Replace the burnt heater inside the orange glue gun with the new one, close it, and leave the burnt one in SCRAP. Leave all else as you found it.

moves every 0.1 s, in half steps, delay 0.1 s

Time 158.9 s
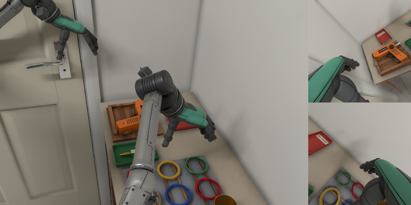C535 R520623383501600500592499539096t515488623i521606624m504606625r487607622l472604602e482593291 L434601459501600500408501460096t515512623i521394624m504394625r487393622l472396602e343601441

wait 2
Ri501500500r500489501l500498501
Ri502500500m501500500r500458494l502476507
Rm502500500r502436467l506446496
Rm502500500r503448447l507438468
Ri501500500r502475456l504461454
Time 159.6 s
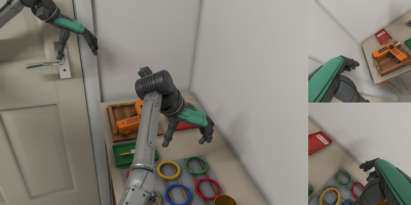C535 R520623383501600500592499539096t515488623i523605624m505606625r488564615l474578609e482593291 L434601459501600500408501460096t515512623i521394624m504394625r487393622l472396602e343601441

Rl502488462
hold
Rr500501495l501500494
R498500501r500500498l500500498
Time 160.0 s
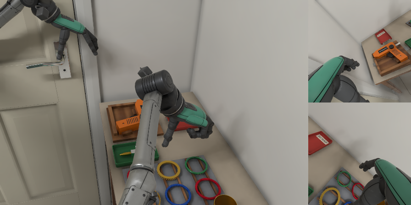C535 R520623383501600500592499539096t515488623i524605624m506606625r490539571l479539562e482593291 L434601459501600500408501460096t515512623i521394624m504394625r487393622l472396602e343601441

R495502504504500503500r500500498
R488506512511500508500r500500498
R481510520518502514500r500500498e501504493
R471514527523502520500r500501499e501502493
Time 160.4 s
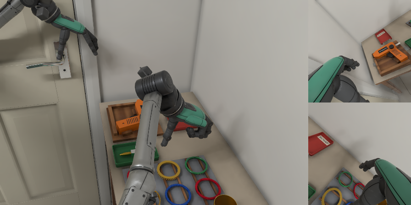C535 R519623385497600505592501539096t515488623i524605624m506606625r490540567l478539560e482594290 L434601459501600500408501460096t515512623i521394624m504394625r487393622l472396602e343601441

R461516534528504526500r500501499e502504490
R451516541534506535500e501510488
R445514546540510543500e500512487
R435506551545514552500e499512485
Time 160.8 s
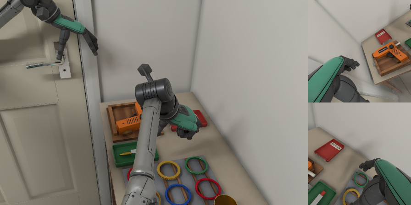C535 R511626392482596522592509537096t515488623i524605624m506606625r490540566l478539560e482595289 L434601459500600500408501460096t515512623i521394624m504394625r487393622l472396602e343601441

R429496551549518561500e500514482
R427488550551522571500e499518480
R432474548553528583500e499518479
R438460543552532595500e498518477
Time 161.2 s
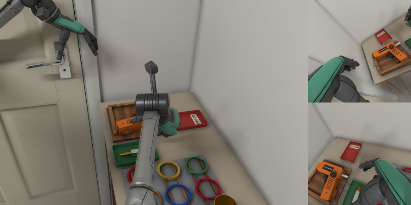C535 R496626404452569554588534534096t515488623i524605624m506606625r490540566l478539560e482598286 L434601459500600500408501460096t515512623i521394624m504394625r487393622l472396602e343601441

R453450536550538605500e499520474
R471442527550542614500e499522474
R493438517546546624500e496520473
R511440508543546632500e497516475
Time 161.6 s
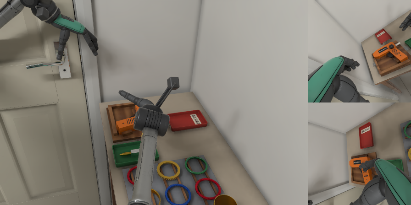C535 R486614413443504582556575535096t515488623i524605624m506606625r490540566l478539560e482601281 L434601459501600500408501460096t515512623i521394624m504394625r487393622l472396602e343601441

R522448500539546634500e499510479
R524466495535542634500e501504484
R523478491530538632500e501494488
R525492488527538631500e504490494
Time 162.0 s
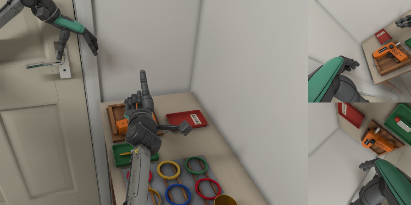C535 R490601414496448585490585551096t515488623i524605624m506606625r490540566l478539560e482603277 L434601459501600500408501460096t515512623i521394624m504394625r487393622l472396602e343601441

R538500482531538629500e504486498
R565510474533544630500e505482502
R590512466540552631500e504482505
R606520456546558633500e503482507
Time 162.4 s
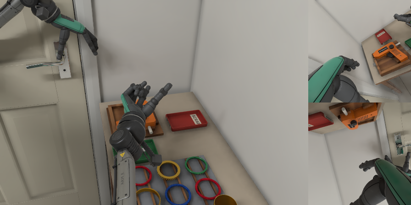C535 R504601409571466562446530578096t515488623i524605624m506606625r490540566l478539560e483599276 L434601459501600500408501460096t515512623i521394624m504394625r487393622l472396602e343601441

R609524446550564629500e504482509
R602532436556568622500e504482509
R586542430557574615500e503484512
R568544428559578605500e502482514
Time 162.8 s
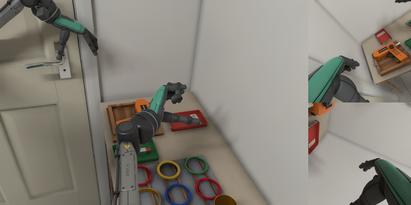C535 R524608398594521527480470593096t515488623i524605624m506606625r490540566l478539560e484597277 L434601459500600500408501460096t515512623i521394624m504394625r487393622l472396602e343601441

R545548428556580595500e502482514
R527548427553582583500e502482513
R512544428549582574500e502482513
R500540429542582564500e501484511
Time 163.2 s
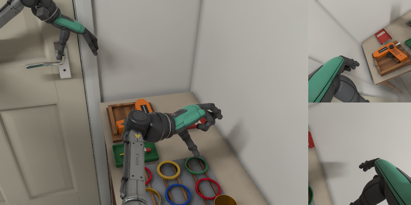C535 R533622381562579501564449558096t515488623i524605624m506606625r490540566l478539560e484592280 L434601459501600500408501460096t515512623i521394624m504394625r487393622l472396602e343601441

R488534433536580556500e502486513
R478528440528576549500e502486513
R473522444522572541500e501486511
R471514449515566533500e501486511
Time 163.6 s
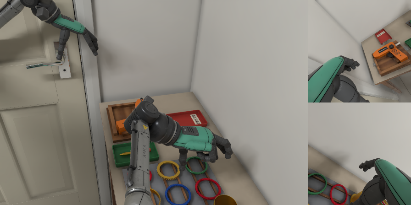C535 R530629369530595499595470509096t515488623i524605624m506606625r490540566l478539560e484590281 L434601459500600500408501460096t515512623i521394624m504394625r487393622l472396602e343601441

R470506455511560528500e500488509
R469504459507552523500e500490509
R473500466504546518500e500490509
R477498471502538514500e501492506
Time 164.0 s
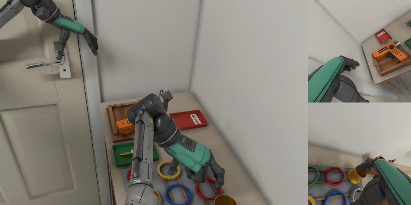C535 R523632359509600500594491467096t515488623i524605624m506606625r490540566l478539560e485588282 L434601459501600500408501460096t515512623i521394624m504394625r487393622l472396602e343601441

R481498478501530511500e500494504
R485496483499522507500e500496504
R490496489498514505500e500496504
R495498494
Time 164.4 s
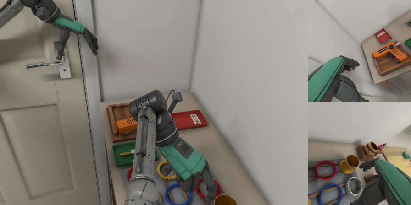C535 R519632354501600500584499446096t515488623i524605624m506606625r490540566l478539560e485587283 L434601459501600500408501460096t515512623i521394624m504394625r487393622l472396602e343601441

hold
R500500500500500500500
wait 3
L501502497
L506508493498502501500
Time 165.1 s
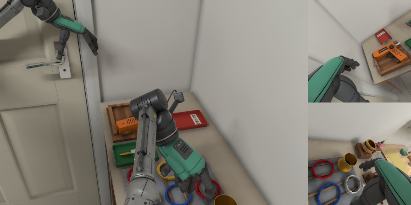C535 R518632353500600500583500444096t515488623i524605624m506606625r490540566l478539560e485587283 L434601459501600500408501460096t515512623i521394624m504394625r487393622l472396602e343601441

L512518483498504501500e506510499
L519530475498508501500e514520498
L527538463496510502500e519526498
L534546451496514502500e521528497
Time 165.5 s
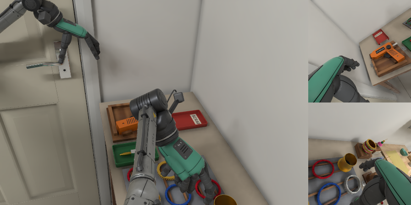C535 R518632353500600500583500444096t515488623i524605624m506606625r490540566l478539560e485587283 L436604456500600499407500463096t515512623i521394624m504394625r487393622l472396602e344603440

L540552439495516503500e528530498
L546554425496520502500e534534497
L550552410496524502500e540536496
L551548398497528499500e546536494
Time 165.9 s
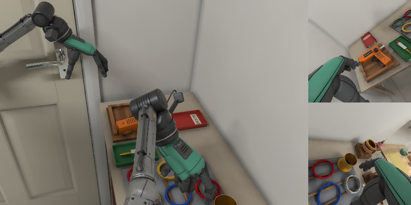C535 R518632353500600500583500444096t515488623i524605624m506606625r490540566l478539560e485587283 L444615444497600496404497474096t515512623i521394624m504394625r487393622l472396602e349608440

L551544387497530499500e548534495
L546540378496532497500e553530495
L542532374498534496500e555526494
L533526374500534496500e555522494
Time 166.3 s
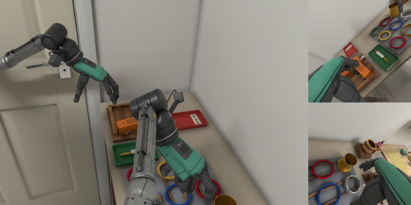C535 R518632353500600500583500444096t515488623i524605624m506606625r490540566l478539560e485587283 L454624422496600496400496494096t515512623i521394624m504394625r487393622l472396602e359615439

L524518378500534496500e554516492
L515516387503532496500e550512494
L509510398503528496500e546506494
L503510412503524496500e538504495
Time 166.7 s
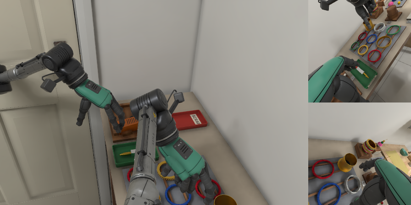C535 R518632353500600500583500444096t515488623i524605624m506606625r490540566l478539560e485587283 L460629395498600499402498520096t515512623i521394624m504394625r487393622l472396602e373618438

L500506429500520496500e530502497
L497506448501516497500e521502499
L498502468501510497500e513500498
hold
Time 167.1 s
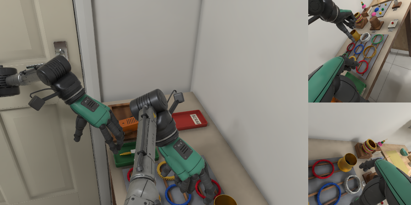C535 R518632353500600500583500444096t515488623i524605624m506606625r490540566l478539560e485587283 L460631382500600500405500532096t515512623i521394624m504394625r487393622l472396602e377619437

hold
hold
L500500500
hold
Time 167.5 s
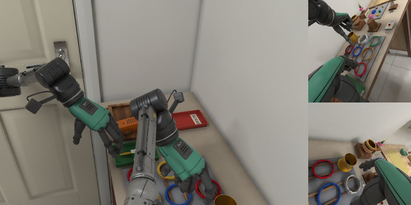C535 R518632353500600500583500444096t515488623i524605624m506606625r490540566l478539560e485587283 L460631381500600500406500533096t515512623i521394624m504394625r487393622l472396602e378619437

L500500500500502500500e502508495
L500498500e505532478
Le510556460
Le514566445
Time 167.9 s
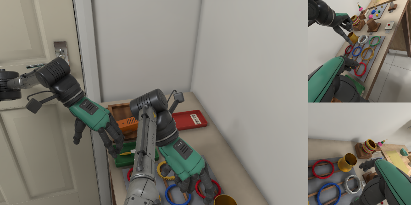C535 R518632353500600500583500444096t515488623i524605624m506606625r490540566l478539560e485587283 L460631381500600500406500534096t515512623i521394624m504394625r487393622l472396602e378621435

Le516566439
Le517562434
Le517558430
Le516546437
